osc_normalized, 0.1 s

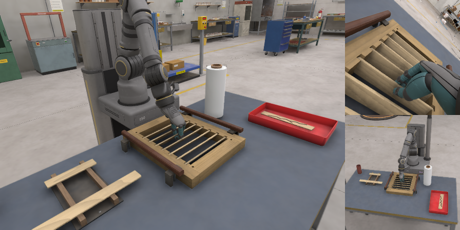R 394 -51 28, -21 12 -97, 97 -11 -22, 2, tips 13 30 105, 21 44 106, 6 45 106. Base. Camera 859 -496 420, -66 61 -44, 69 72 -3

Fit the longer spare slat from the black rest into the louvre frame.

[0.004, 0.005, 0.006, 0.008, -0.061, 0.002, 1.00, -0.007, -0.032, 0.006, 0.001, 0.020, 0.007, 0.006, 0.019, 0.006, 0.000, 0.000, 0.000]
